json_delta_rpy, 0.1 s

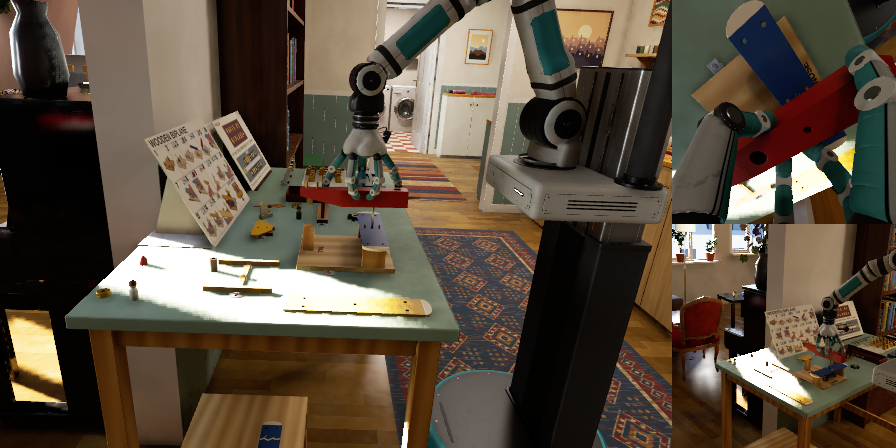R 513 82 164, -2 0 -100, -1 100 0, 35, tips 0 -26 147, 88 -29 145, 15 20 146, -15 20 146, -89 -29 145. Base. Camera 591 1127 455, -2 -94 -34, -100 0 4

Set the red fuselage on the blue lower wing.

{"arm": {"position": {"x": 0.4, "y": 0.1, "z": -14.7}, "grip": 0.13}}
